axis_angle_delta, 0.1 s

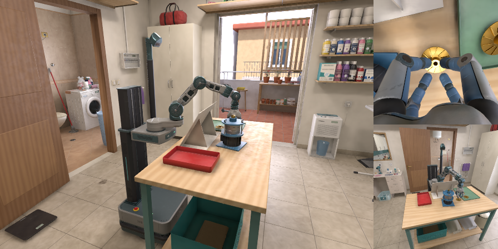R 626 242 65, 0 0 -100, 83 56 0, 31, tips 0 -25 157, 24 0 157, 0 25 158, -25 0 157. Base. Camera 895 -1349 585, -37 88 -29, 92 39 -1

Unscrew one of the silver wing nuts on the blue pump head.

position: -0.1 0.0 1.5; gripper: 4.1; thumb: 0.0 -0.9 0.0; index: 0.9 0.0 0.0; middle: 0.0 0.9 0.0; ring: -0.9 0.0 0.0
base: 0.0 0.0 0.0
